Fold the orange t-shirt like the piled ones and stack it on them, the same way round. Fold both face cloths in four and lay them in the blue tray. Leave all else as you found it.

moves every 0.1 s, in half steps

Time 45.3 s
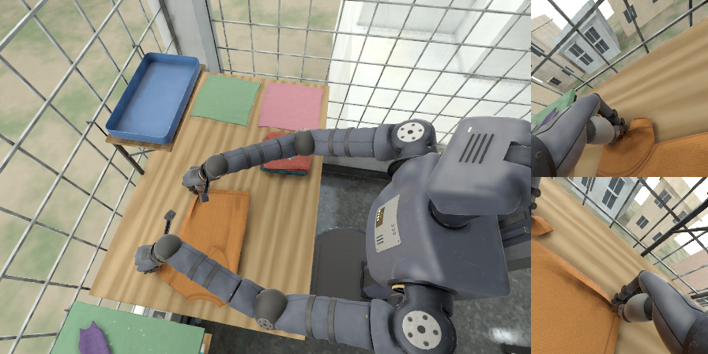C562 R435729356499600500402499517000t514542625i522551626m502550625r488547621l473548610e532693385 L408729296500600500600500503000t514452622i521453625m506451625r488453622l472451609e502689257

R500502502501500502500 L500488498
R501500502 L502480499500502502500
R501498502501500502500i496478490 L506478500
R504494501501500502500m503490495 L510478501500502502500
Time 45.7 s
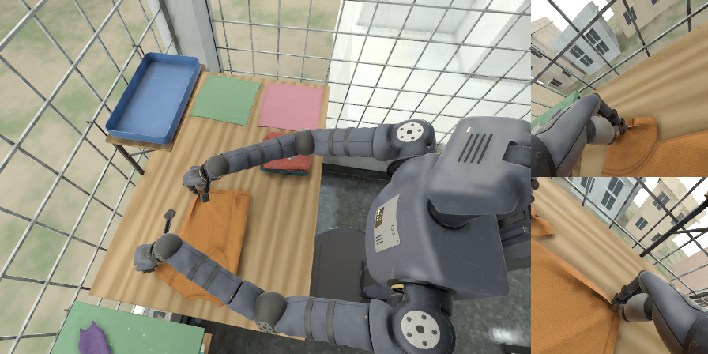C562 R435729356498600501402498517000t514542625i522551626m502550625r488547621l473548610e532694386 L409725296499600500600501502000t514452622i521453625m506450625r488453622l472451609e502690255

R504492499501500504500 L513476499501504504500
R504492499500500506500t506536482 L513474497501504504500
R504492499500500506500m501488494 L517474498501504504500
R507492498500500506500t505535482 L521476499499504506500t502499500i499500500m498501499r500496500l500496500
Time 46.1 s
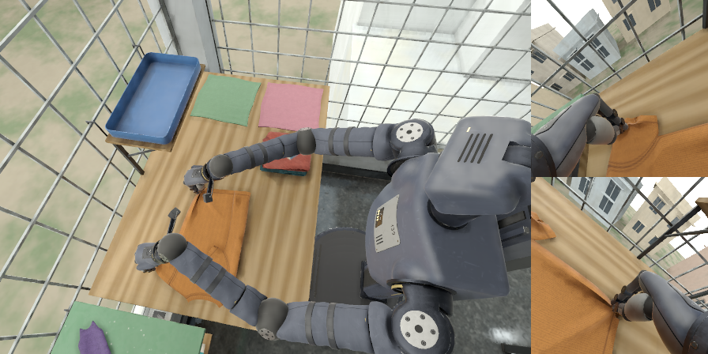C562 R436727356493600501402493517000t516543625i523550626m508552627r488547621l473548610e534695388 L413719295494600500600506499000t513452622i521452625m505450626r488452621l472450609e504693250

R507492498500500506500 L522476495500504506500
R509490498502500507500 L526476496500504506500t502501500i500499500m498500499l500497500
R511488499502500509500 L533474494500506508500t502498499i500502499
R513490497501500511500 L541474494499508510500t502501500i501501500m500501500
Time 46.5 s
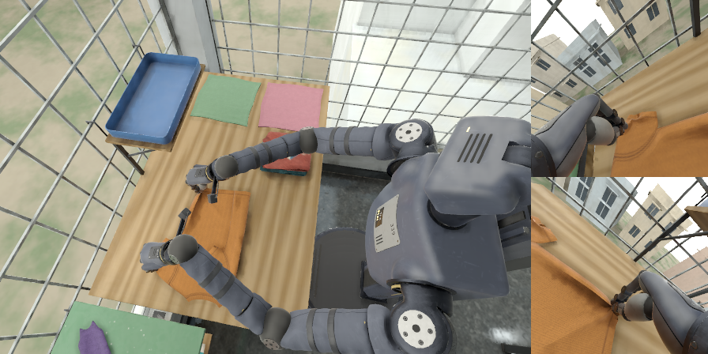C562 R437725356487599502402487517000t516543625i523550626m508552627r488547621l473548610e536696390 L418714294489599501599511495000t512453623i522452625m503449625r488449622l472447609e506697246

R515492498501500511500 L550474490501508513500t501503501i501498501m500499501e522528454
R517490498503500513500 L554476491503508513500t501504500e525530453
R517492496503500513500 L554484489501508513500e528530456
R517496496503500513500 L554490489500508515500i500499500
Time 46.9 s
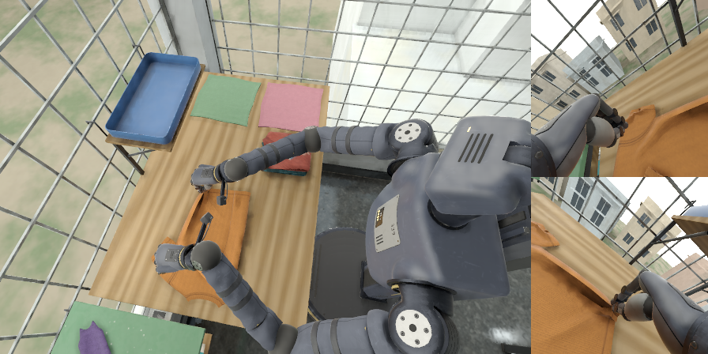C562 R440723355478597504404477517000t515543625i523550626m508552627r488547621l473548610e540699393 L429710292478598502597522490000t513455622i523450626m503449626r488449622l472447609e511704236

R517500496503500513500 L554498489502510515500t500501500
R519502497503500513500 L554506491503510513500i501499500
R521502497501500513500e523514516 L552514491503510513500
R521502497500500515500e525514517 L552520491503510513500
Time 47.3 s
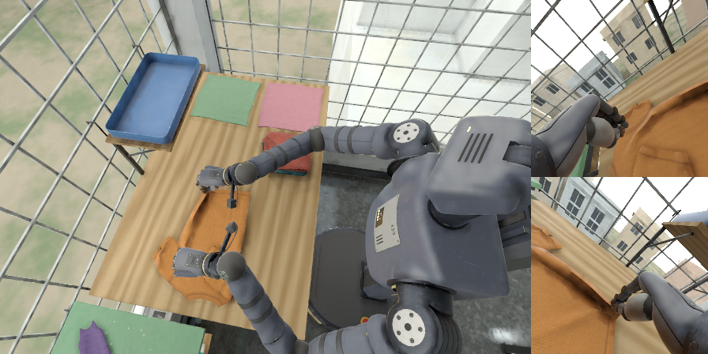C562 R444723354468595506407468517000t515543625i523550626m508552627r488547621l473548610e545703396 L441711290468594506593533483000t513454622i523450625m503448626r488449622l472447609e520711227

R519504497503500513500 L550522490503510513500
R517504496503500513500 L546520491501508511500
R516504496501500511500 L539520491502508509500
R515504498502500509500 L534520494502508507500
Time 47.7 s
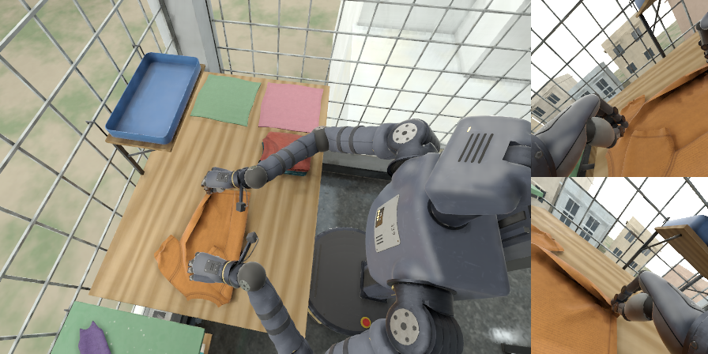C562 R448724354460591507410459516000t515543625i523550626m508552627r488547621l473548610e550706398 L450716288460591510589541478000t513454622i524450625m503448626r488449622l472447609e530716218

R513504499502500507500 L528520495502506507500
R511504499500500506500 L524518496502506507500
R509504498500500506500 L522518495501506504500
R509504498500500506500 L519518497501506502500
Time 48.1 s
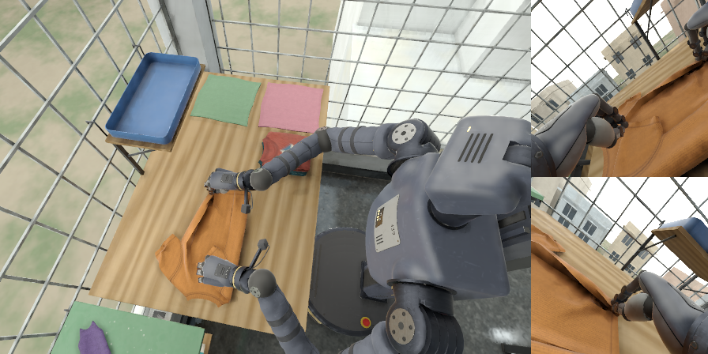C562 R450724353455589508412455516000t515543625i523550626m508552627r488547621l473548610e553708398 L455719288457589513586545474000t513454622i524450625m503448626r488449622l472447609e537718213

R507506498501500504500 L515518498501504502500i499500500
R506506500501500504500 L513516497501504502500
R506504500 L511514497500504502500
R504504499501500502500 L509514498500504502500m500501499
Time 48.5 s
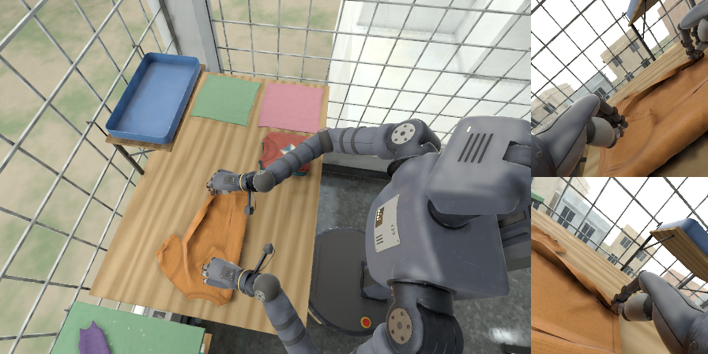C562 R451725353453588508414452516000t515543625i523550626m508552627r488547621l473548610e555710399 L458723287456589515584546472000t513454622i523449626m503448626r488449622l472447609e541719210

R504504499 L506512500
L504510499m500501500
R502502500 L502506499
hold
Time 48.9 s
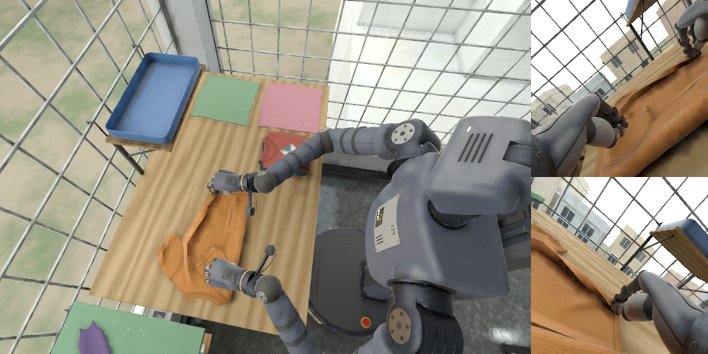C562 R452726353453588509414452515000t515543625i523550626m508552627r488547621l473548610e556710399 L458725287456588515584547471000t513455622i523449626m503449626r488449622l472447609e543720209

hold
hold
L496494501t500503501i500499501m500498500r500498500l500498500e488492497
R500500500500500502500 L489488503499500498500t500512502i501491502m499491501r500491501l499491501e479490503
L484484504498498493500t500523502i501480502m499482501r500481501l499483501
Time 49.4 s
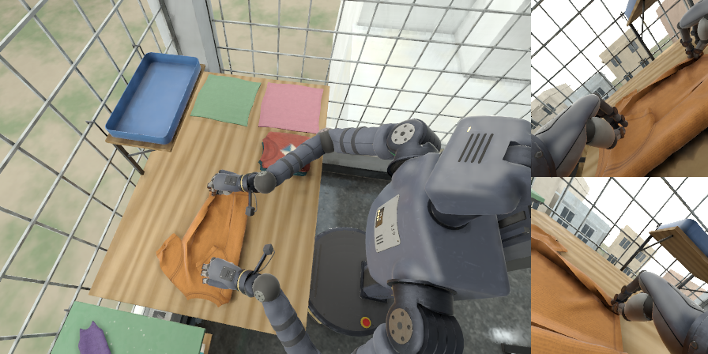C562 R452726353452587509414451515000t515543625i523550626m508552627r488547621l473548610e556710399 L457723287457589514584545471001t513461623i523445627m502444627r488444622l472442610e541718209

L482482506498496493500t500523501i501479500m500484500r500484500l500482500
L478480505498496493500i500485499m501488499r500491499
L474480506498496491500t501507500i498494499m501493499r500494499l501493499
L469480507499496489500t501502500i498498499
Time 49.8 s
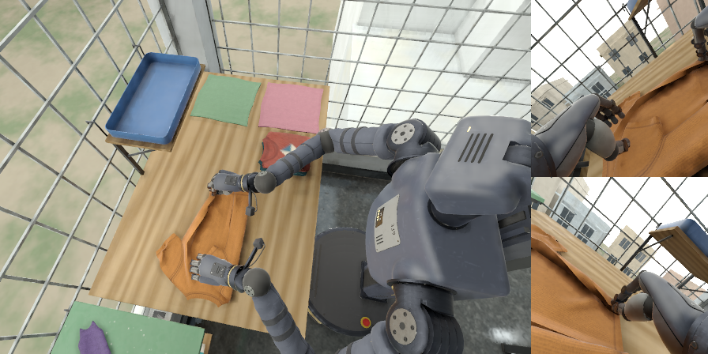C562 R452726353452587509414451515000t515543625i523550626m508552627r488547621l473548610e556710399 L452719288462592512588539473037t513480624i523427626m503428626r487430621l472426609e534717213

L465484509497496489500r500496500
L460488512495494488500t501499500i499500499
L453492513495494486500
L447494515496492484500t501499501i499501500m501501500
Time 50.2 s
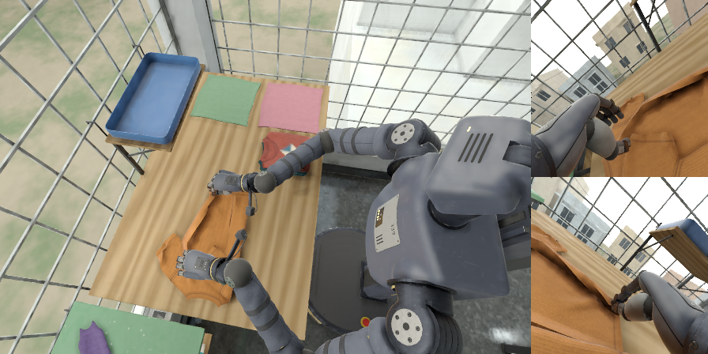C562 R452726353452587509414451515000t515543625i523550626m508552627r488547621l473548610e556710399 L443717291472596508593529476037t514479624i521427625m503427626r487427621l472425609e524713221

L440494516496492483500m501501499
L438494517496492483500
L438494517496492484500
L444496517497492487500
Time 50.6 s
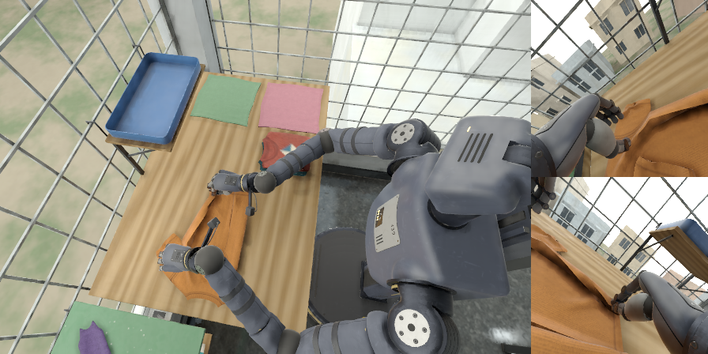C562 R452726353452587509414451515000t515543625i523550626m508552627r488547621l473548610e556710399 L430716294484599503597516481036t514479625i521428626m504428625r487427621l472425609e513706233

L448500516499494489500
L453506515498494491500
L457512514498494491500
L462518513498494493500
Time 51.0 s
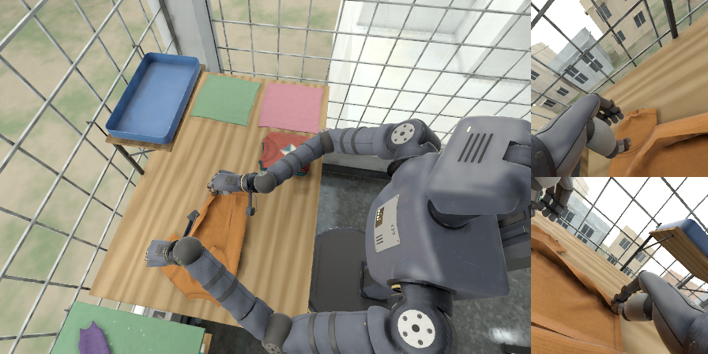C562 R452726353452587509414451515000t515543625i523550626m508552627r488547621l473548610e556710399 L420718297492600502599508485036t514479625i521428626m504428625r487427621l472425609e507699243

L464522511500496494500
L471524509499496496500
L478524507500498498500
L484524504500500498500
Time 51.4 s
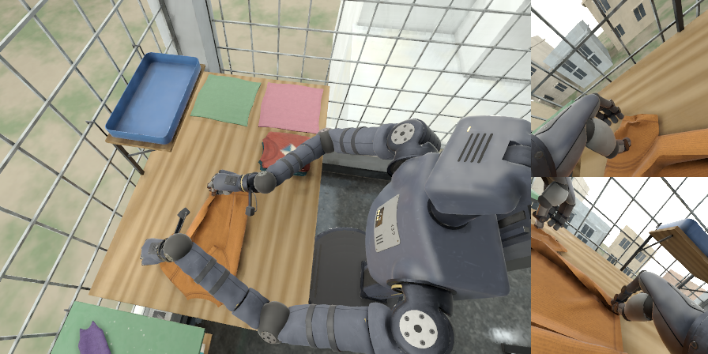C562 R452726353452587509414451515000t515543625i523550626m508552627r488547621l473548610e556710399 L414724299496600501599504487036t514479625i521428626m504428625r487427621l472425609e504694249

L489520501500500498500
L493520502499500498500
L496520501
L498516500
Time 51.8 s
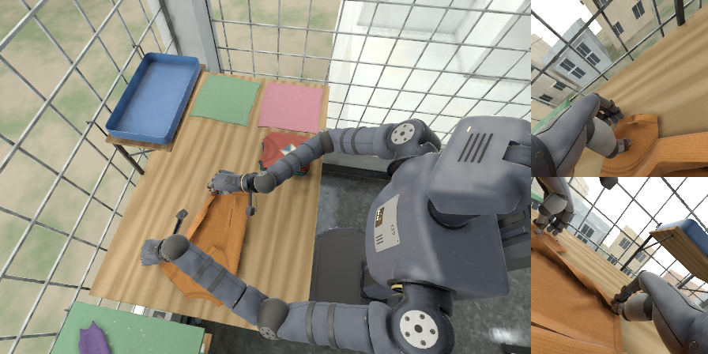C562 R452726353452587509414451515000t515543625i523550626m508552627r488547621l473548610e556710399 L413728300497600500599503487036t514479625i521428626m504428625r487427621l472425609e504693251

L500514500
L500510500
L500508500
Lt501500500
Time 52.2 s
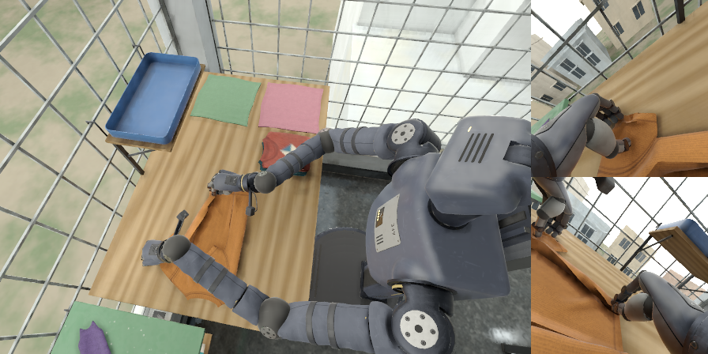C562 R452726353452587509414451515000t515543625i523550626m508552627r488547621l473548610e556710399 L413729300497600500599503487036t514479625i521428626m504428625r487427621l472425609e504694252

L500508500
hold
hold
Lt502499500
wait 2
L502508499t501495500i500506500m500504500r500505500l500505500
hold
L502508499t501495500i500506500m500504500r500505500l500505500
